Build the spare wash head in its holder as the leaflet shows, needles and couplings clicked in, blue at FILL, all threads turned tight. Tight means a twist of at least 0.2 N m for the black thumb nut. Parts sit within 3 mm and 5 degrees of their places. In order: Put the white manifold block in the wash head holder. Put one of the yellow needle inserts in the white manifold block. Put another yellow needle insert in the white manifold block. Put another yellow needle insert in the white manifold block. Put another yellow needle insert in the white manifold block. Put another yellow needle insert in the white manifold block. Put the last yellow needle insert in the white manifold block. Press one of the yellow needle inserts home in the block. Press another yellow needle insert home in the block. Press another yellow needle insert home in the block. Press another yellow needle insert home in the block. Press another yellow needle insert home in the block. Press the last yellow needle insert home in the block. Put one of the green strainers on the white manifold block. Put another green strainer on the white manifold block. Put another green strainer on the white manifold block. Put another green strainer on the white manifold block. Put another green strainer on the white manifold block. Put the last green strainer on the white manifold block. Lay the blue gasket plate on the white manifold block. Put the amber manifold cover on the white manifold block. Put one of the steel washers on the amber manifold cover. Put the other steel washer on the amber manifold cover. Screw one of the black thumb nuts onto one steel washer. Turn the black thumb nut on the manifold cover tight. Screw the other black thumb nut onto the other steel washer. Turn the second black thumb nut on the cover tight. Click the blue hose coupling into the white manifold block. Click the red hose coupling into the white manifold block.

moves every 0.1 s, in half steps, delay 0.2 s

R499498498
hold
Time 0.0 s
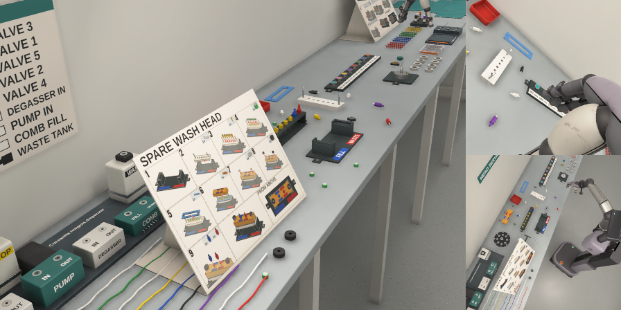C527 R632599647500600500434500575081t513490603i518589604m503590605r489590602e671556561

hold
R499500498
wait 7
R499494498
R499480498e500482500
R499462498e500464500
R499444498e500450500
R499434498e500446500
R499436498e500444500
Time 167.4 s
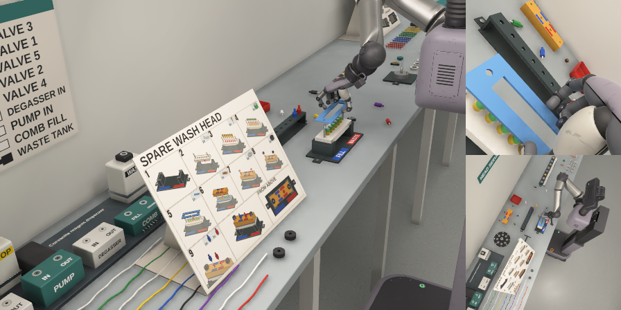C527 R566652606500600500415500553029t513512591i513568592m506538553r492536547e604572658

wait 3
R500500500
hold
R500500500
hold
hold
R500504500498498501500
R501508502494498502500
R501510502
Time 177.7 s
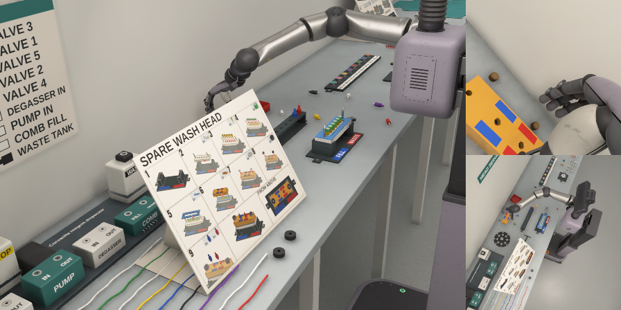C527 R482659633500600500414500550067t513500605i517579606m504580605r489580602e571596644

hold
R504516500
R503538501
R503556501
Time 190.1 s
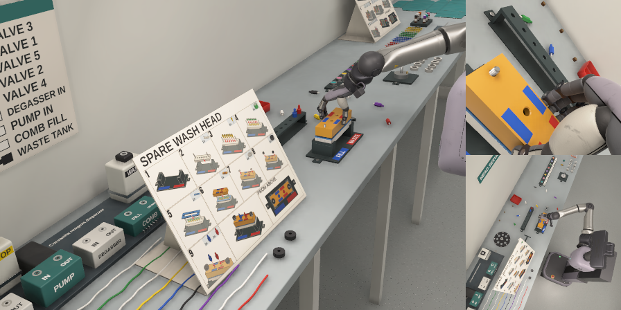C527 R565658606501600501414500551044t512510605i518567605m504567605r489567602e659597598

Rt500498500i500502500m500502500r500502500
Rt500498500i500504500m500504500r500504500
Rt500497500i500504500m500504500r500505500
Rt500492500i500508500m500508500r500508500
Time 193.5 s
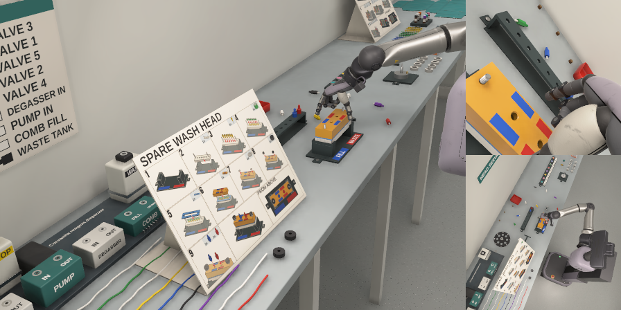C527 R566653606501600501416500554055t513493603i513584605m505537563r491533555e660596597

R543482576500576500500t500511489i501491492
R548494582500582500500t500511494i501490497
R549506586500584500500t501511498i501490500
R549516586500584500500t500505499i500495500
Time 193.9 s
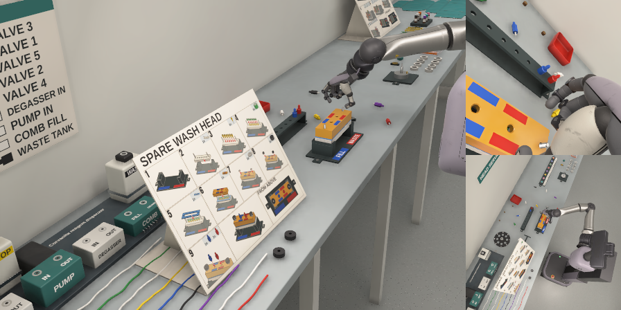C527 R572649616501600500439501580028t513510591i514566591m505537563r491533555e661596597

R548530584503584501500t500502500i500496500
R547542580503584501500
R541560572503582501500t500501500
R534570560502578499500t501503500
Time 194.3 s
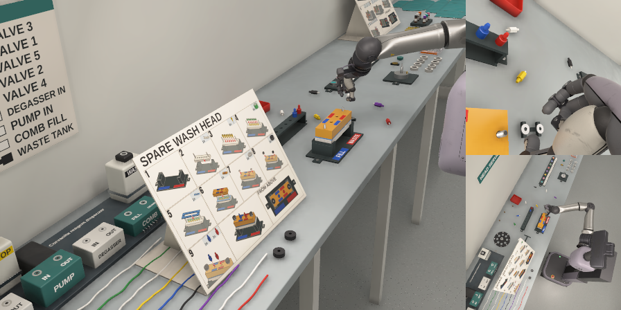C527 R580652631500600499483501598017t514518590i514558591m505537563r491533555e657595598

R522572541502566499500t500501500i500499500
R513564523502550499500t500505499i501494498m500500498r500501499e444504509
R506542510503530501500t500501500i500498500m500500499r500501500
Rt501506498i501495498m500500498r500500499
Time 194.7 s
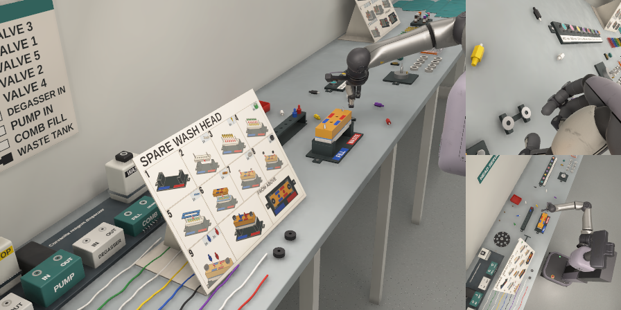C527 R585663640500600500524500597015t514520590i514557591m505537563r491533555e648593600

Rt500500501i499503501m500500501r500500501
R499500498500502500500
Rt500498501
hold
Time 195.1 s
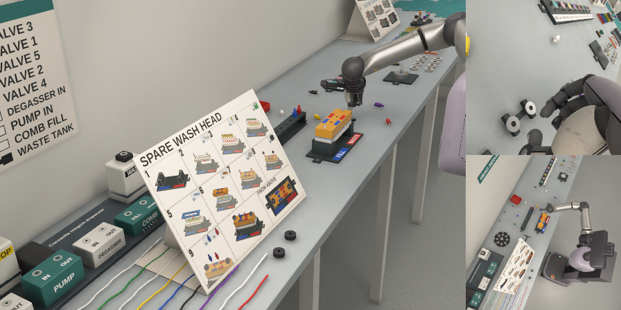C527 R586667641500600500533500594010t514523590i515554591m505536561r491534555e646594600

Ri500501500
hold
R498510501
R496530506
R495548509
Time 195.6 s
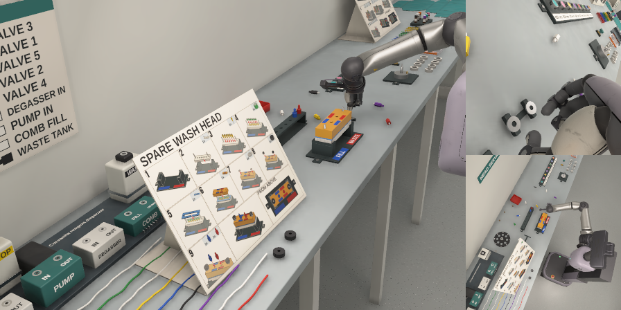C527 R585667641500600500534500594013t514522591i514557591m505537562r491534555e645594600

R495554509
R495546504
R498528501
hold
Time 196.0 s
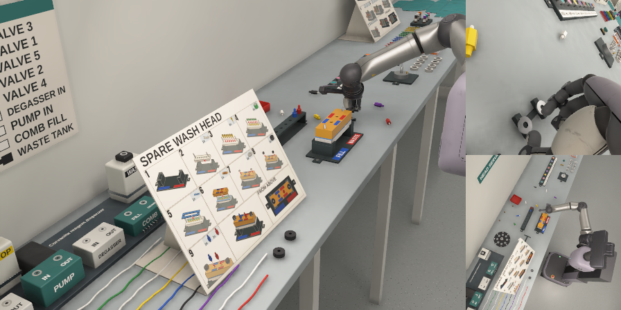C527 R585675643500600500534500594013t514522591i514557591m505537562r491534555e641596601

hold
Rt500505500i500495500
hold
hold
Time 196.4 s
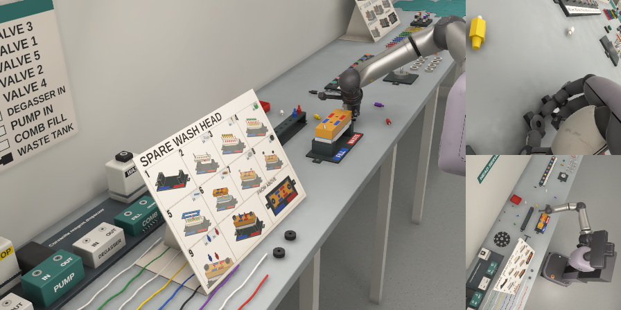C527 R585677643500600500534500594013t514522591i514557591m505537562r491534555e640596601

Ri500497500
hold
Rt500498499i500498499
Rt501501498i501496498m500500497r500500497
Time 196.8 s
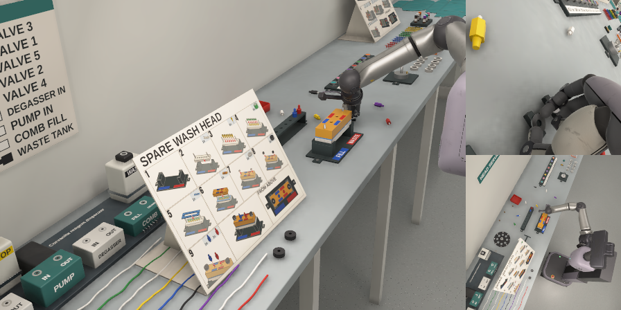C527 R585677643500600500534500594006t514526591i515553592m505537562r491534555e640596601

hold
Rt501503499i501496499
Rm500500497r500500498
Rt500503499r500500498
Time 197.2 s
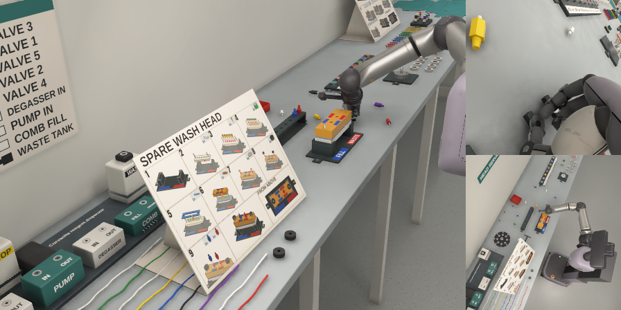C527 R585677643500600500534500594006t515525590i515551591m505537560r491534553e640596601

Rt500504499i500496499m500500497r500500498
Rm500500497r500500498
Rr500501498
R499498498
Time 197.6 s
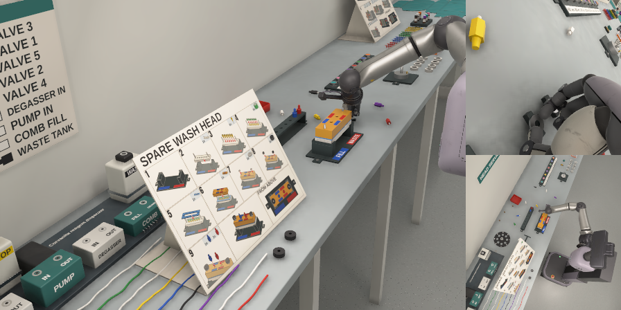C527 R585677643500600500534500594006t515526590i515551591m505537557r491534551e640596601

R499492498
R499482498
R496468500
R489456500500498500500
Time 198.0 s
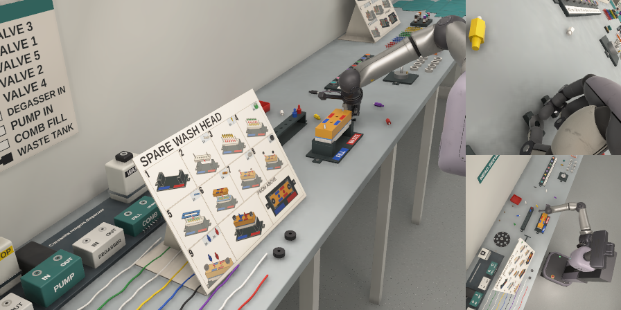C527 R585677643500600500534500594006t515526590i515550592m505537555r491535549e640596601

R475434497500496500500
R458416486500494500500
R439404466500490500500
R428406442500488500500
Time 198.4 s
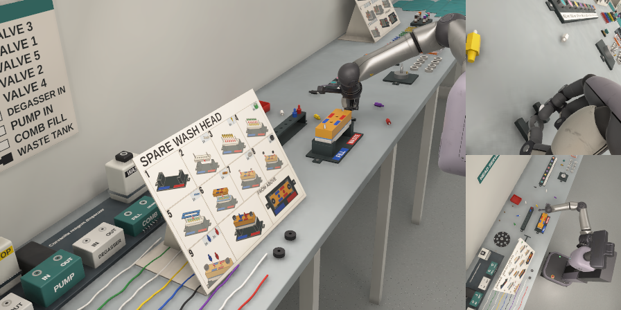C527 R582669643500600500533500595006t515526590i515550592m505537555r491535549e641593600

R423418421500488500500
R423434403500488500500e455468490
R425450388500488500500e453472489
R431464379500486500500
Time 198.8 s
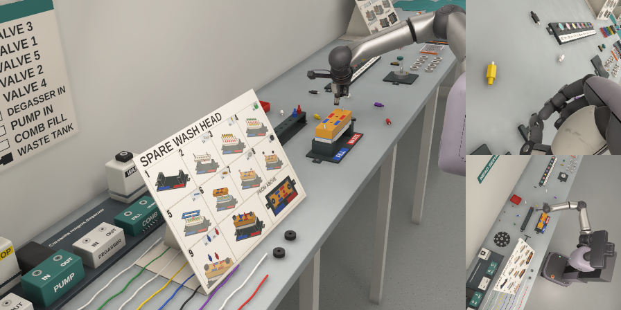C527 R571655634500600500527500596006t515526590i515550592m505537555r491535549e635586599

R438478370500486500500
R447490366500486500500
R460504365500488500500
R475514372500488500500
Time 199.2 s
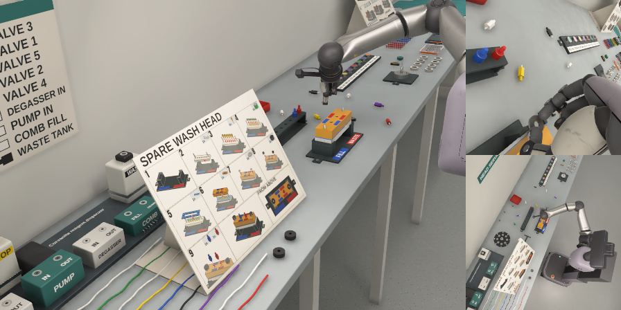C527 R559649615500600500519500598006t515526590i515550592m505537555r491535549e626582596

R495522395500490500500
R510524423
R514518454498496501500
hold
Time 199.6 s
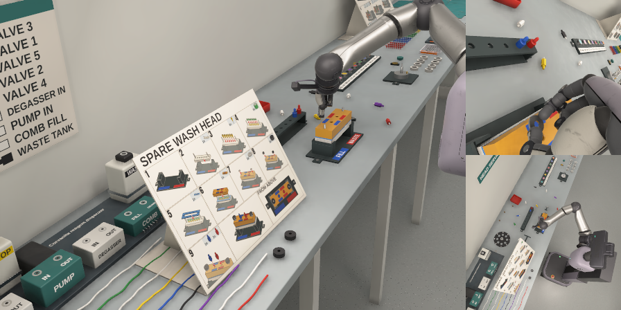C527 R555652595500600501513499599006t515526590i515550592m505537555r491535549e619580594

hold
hold
hold
R502502499501500502500
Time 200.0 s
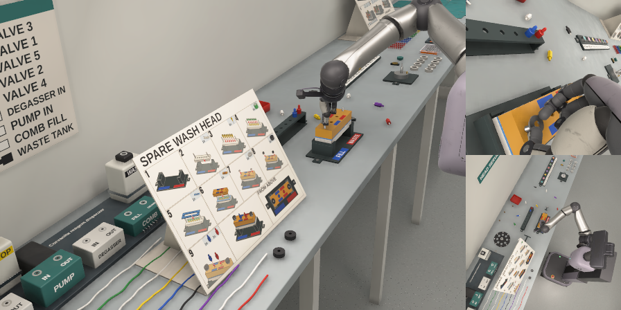C527 R557654592499600500512500599006t515526590i515550592m505537555r491535549e619580594

R504504499500500504500
R504504499
R502504499
R501504497
R501504497
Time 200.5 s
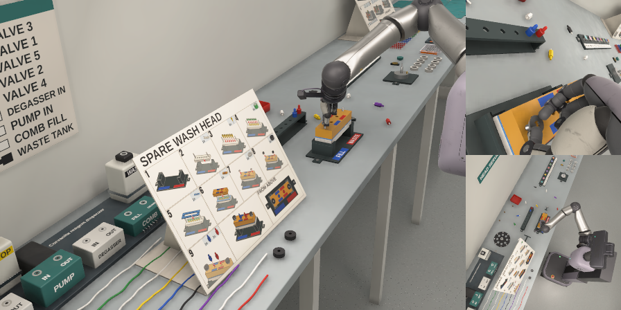C527 R557654592498600500512501599006t515526590i515550592m505537555r491535549e620581594

R501504497
R499504498
hold
hold
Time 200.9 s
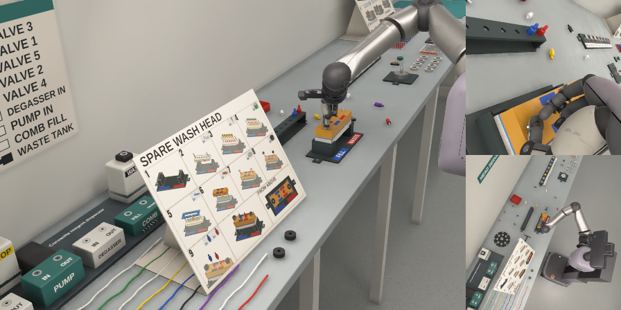C527 R558655592498600500512501599006t515526590i515550592m505537555r491535549e620581594

hold
hold
R501502497
R501506497
R501508497
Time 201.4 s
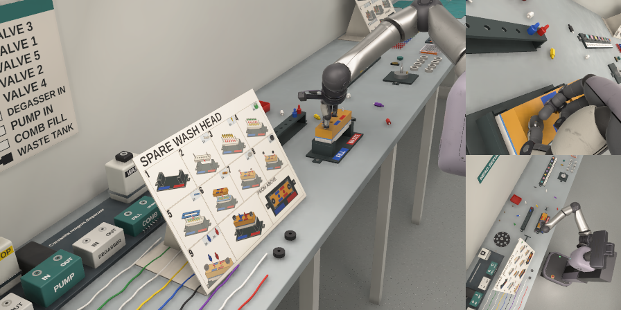C527 R557656592498600500512501599006t515526590i515550592m505537555r491535549e620581594

R499508498t500503499i501497498
Rt500501500i500499500
Rt500499500i500501500
Rt500498500i500503500
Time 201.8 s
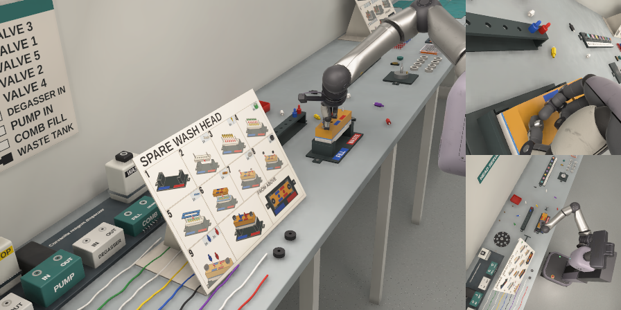C527 R558657592498600499512501599006t515525590i515550592m505537555r491535549e620582595

Rt500496500i500504500
Ri499506500m500500503r500499503
Rm500500505r500499504
Rm500500505r500499505
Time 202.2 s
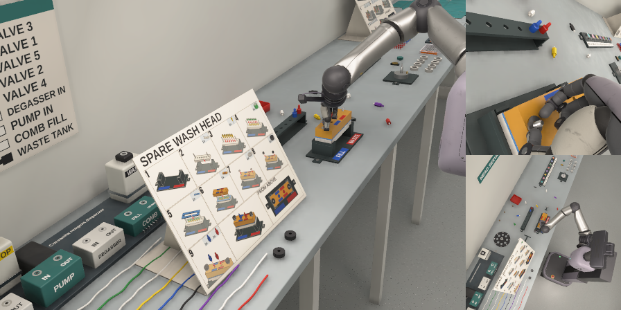C527 R557657592498600499512501599011t515522590i515554592m505537555r491535550e619582595

Rm500500504
Rm500500503r500500502
hold
Rr500500501
hold
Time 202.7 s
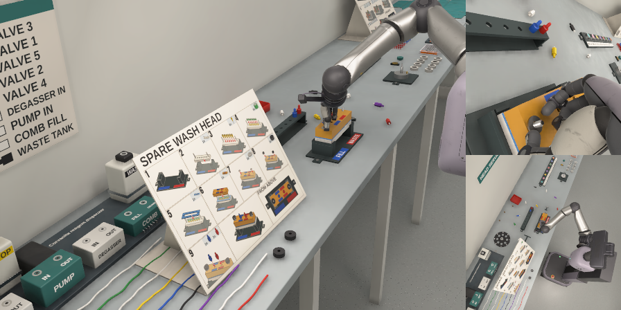C527 R557657592498600500512501599013t515522590i514557592m505536562r491534555e619582595

hold
R501480497
R503462503
R517448528500504500500e544492508
R536448559500508500500
R553460591500510500500
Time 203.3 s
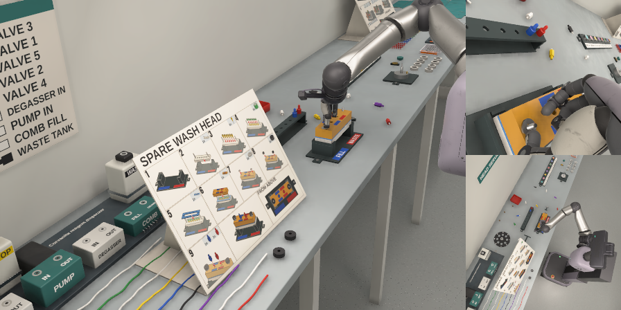C527 R558653593498600500512501599013t515522590i514557592m505536562r491534555e622581595

R565476610502512499500
R571490620501512497500
R573500624501514497500
R573510624501514497500
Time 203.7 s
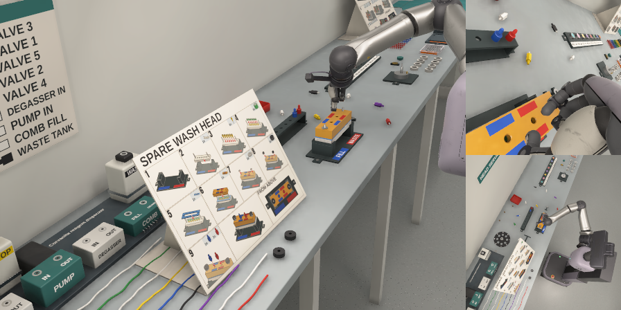C527 R568648609498600500518501598013t515522590i514557592m505536562r491534555e636583598

R573520624501514497500
R572532622501512497500
R569542619501512497500
R564558608501512497500
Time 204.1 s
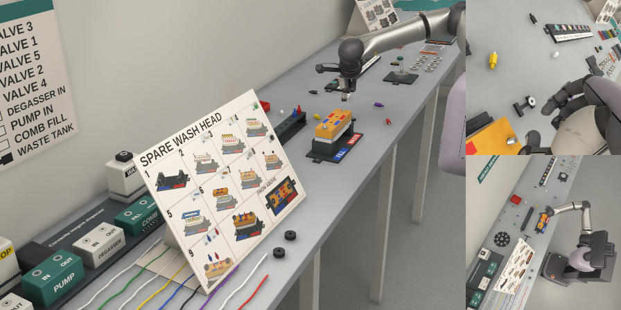C527 R580651630499600500526501597013t515522590i514557592m505536562r491534555e647588599

R556572594502512499500
R539576566502510499500
R524568540
R511544517502504499500
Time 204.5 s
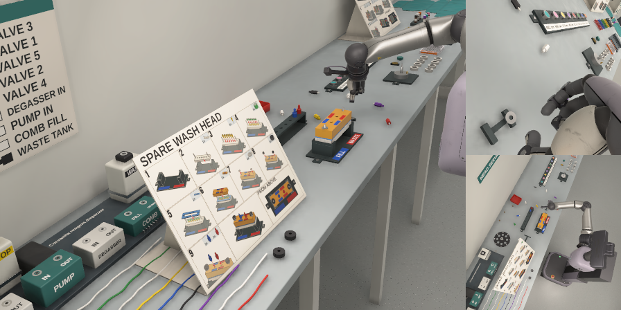C527 R589662646500600500532501595013t515522590i514557592m505536562r491534555e650593599

R505522507
hold
hold
hold
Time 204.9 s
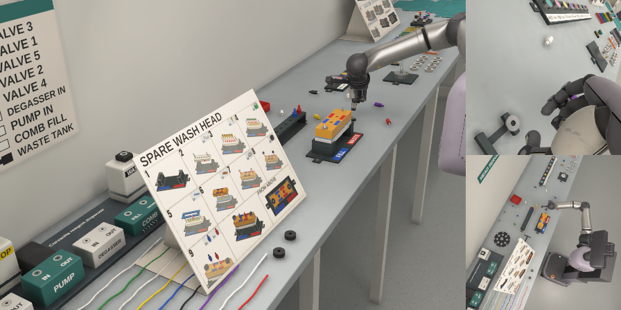C527 R591667649500600500533500594013t515522590i514557592m505536562r491534555e648594600

R494520502e486508503
R490540508e476516505
R490554508e468518506
R494552507
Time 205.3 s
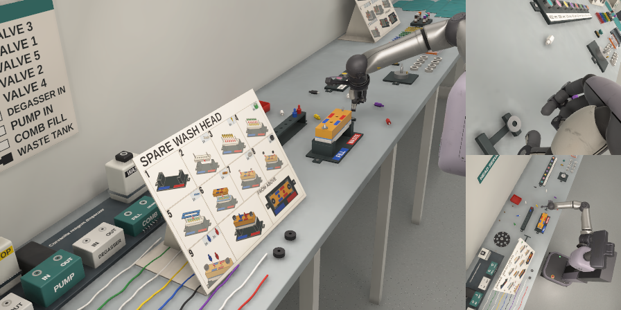C527 R590669649500600500534500594013t515522590i514557592m505536562r491534555e648594600

R496536501
hold
hold
R499500498t500504500i501496500
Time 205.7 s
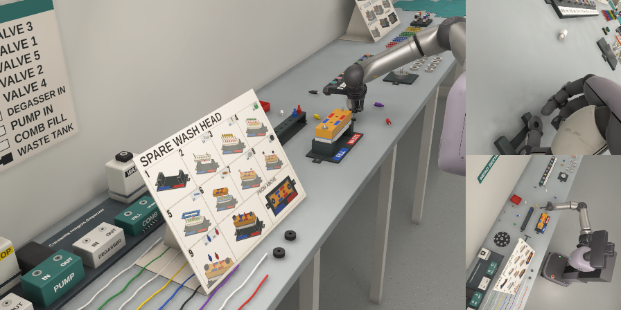C527 R589677650500600500534500594013t515522590i514557592m505536562r491534555e643597601

Rt500505500i501495500
Ri501495500
Ri500497500
hold
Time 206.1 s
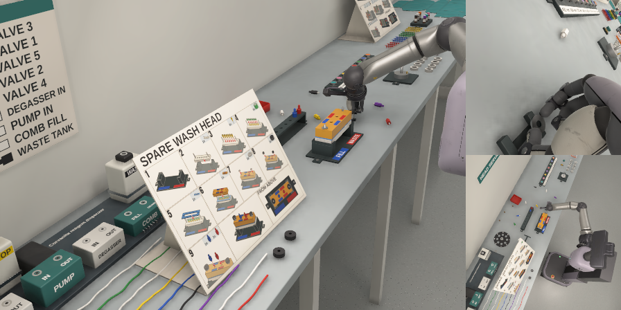C527 R589677650500600500534500594007t515525591i515553592m505536562r491534555e643597601

Rt500498499i500498499
Rt500501499i501496498m500500498r500500498
Rm500500497
Rt500503499i500496499r500500497
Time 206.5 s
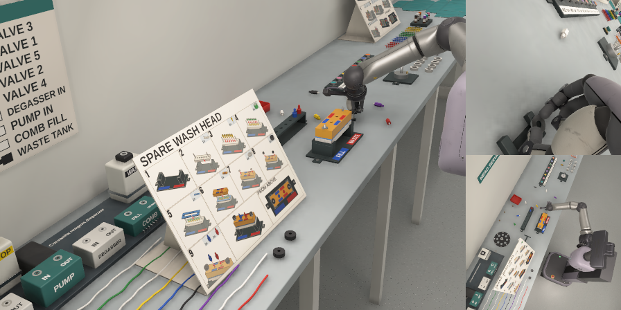C527 R589677650500600500533500594006t515525590i515551591m505536562r491534555e643597601

Rt500503499m500500497
Rr500500498
Rt501504499i501496499m500500497r500500498
Rr500500498
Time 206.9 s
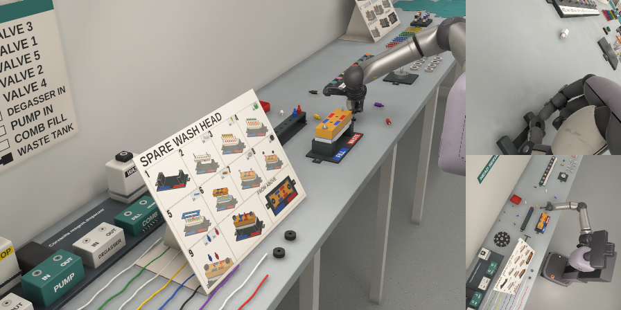C527 R589677650500600500533500594005t515525590i515550591m506537558r491534552e643597601

Rm500500498r500500498
hold
R499496498t500504498i500497499m500501499r500501499
R499488498
R499474496t500503498
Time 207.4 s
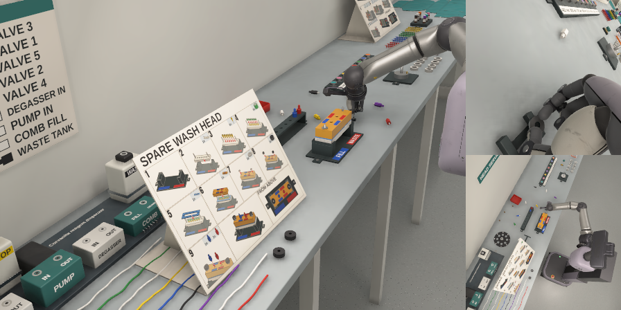C527 R589677650500600500533500594005t515525591i516549592m506537555r491534549e643597601

R498458494500498500500t500503499i500498499m500500501
R493436483500494500500t500502499m500500502r500500501
R484414465500488500500i500499499r500500502
R473402437500484500500t500501500m500499502
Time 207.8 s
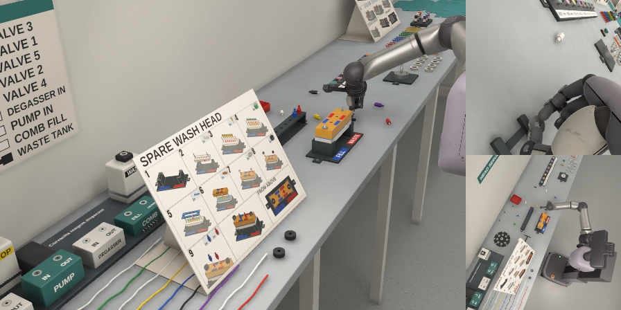C527 R589672650500600500532500595005t515526590i515549592m506537556r491535549e645595600

R461404412500480500500i500499500m500499502r500500502
R452416394500478500500t500502499
R447434383500478500500i500498500
R450460391500480500500
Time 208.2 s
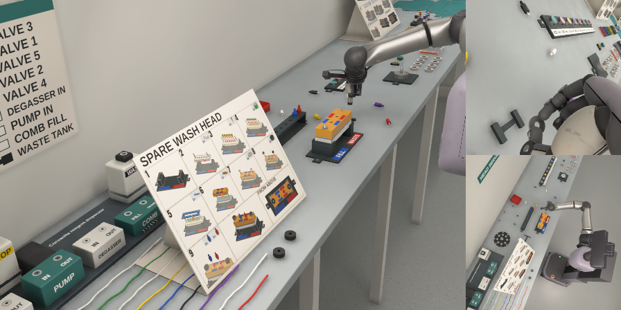C527 R583657638499600500523500597005t515526591i515550592m506536558r491535552e650591599

R458490411500484500500
R474508439499488498500
R485512467t500501500m500500501r500499501
Rm500500502
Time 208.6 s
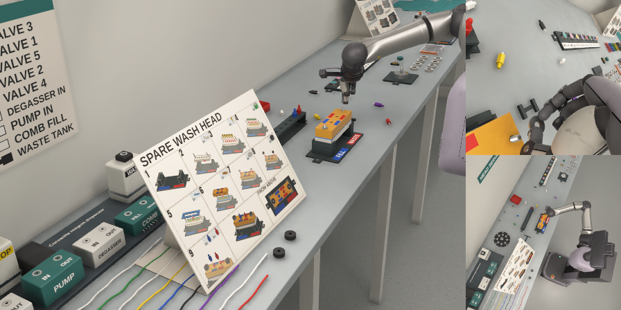C527 R576653623500600501513499599005t514526590i515550592m506536558r491535552e646588599

R498502494
Ri500499499r500500501
hold
hold
